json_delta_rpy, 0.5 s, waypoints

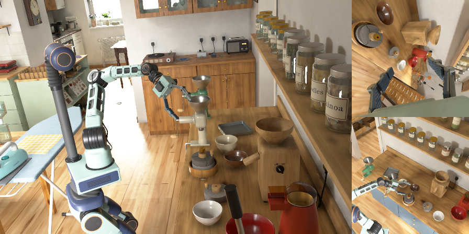R 413 -251 353, 19 -81 -55, 49 -41 77, 110. Base. Camera -243 -1620 929, 38 85 -38, 89 -44 -10

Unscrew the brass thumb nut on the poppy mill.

{"arm": {"position": {"x": 15.3, "y": -2.6, "z": -37.1}, "rotation": {"roll": 32.3, "pitch": -25.7, "yaw": -41.7}, "grip": 0.69}}
